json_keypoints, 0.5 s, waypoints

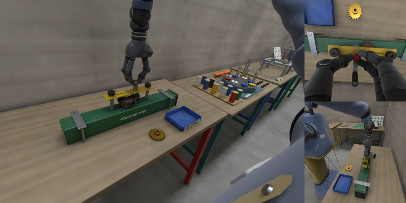R 681 -177 205, 0 0 -100, -2 100 0, 11, tips 0 -17 176, 15 16 177, -15 16 177. Camera 152 163 472, 65 -56 -51, -60 -79 11
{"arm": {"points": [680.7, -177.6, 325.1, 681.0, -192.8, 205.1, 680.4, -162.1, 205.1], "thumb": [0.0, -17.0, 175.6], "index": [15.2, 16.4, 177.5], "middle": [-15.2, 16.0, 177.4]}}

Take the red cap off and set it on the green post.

{"arm": {"points": [681.0, -177.9, 331.9, 681.3, -187.7, 211.9, 680.9, -167.7, 211.9], "thumb": [0.0, 13.6, 158.9], "index": [15.2, -8.5, 166.4], "middle": [-15.2, -8.6, 166.4]}}
